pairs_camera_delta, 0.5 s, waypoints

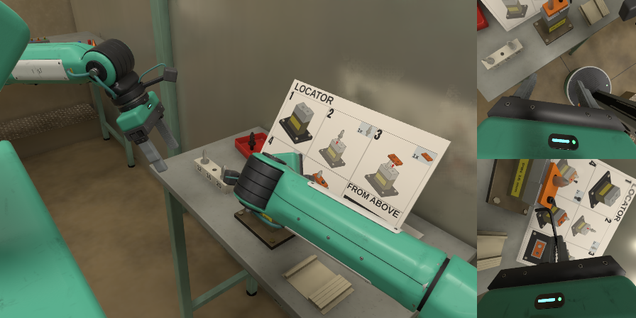R 131 57 722, 46 11 88, -2 -99 13, 5. L -150 -10 747, 41 79 45, -10 53 -84, 80. Base. Camera 1442, 0 -85 -53

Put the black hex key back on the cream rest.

R: position x=+0 y=+55 z=-13 rotation rx=-34.9 ry=-11.1 rz=-43.5 grip=-5 | L: position x=+0 y=+0 z=-1 rotation rx=+0.1 ry=-0.3 rz=+0.4 | base forward=+0 left=+0 turn_left=+0.0
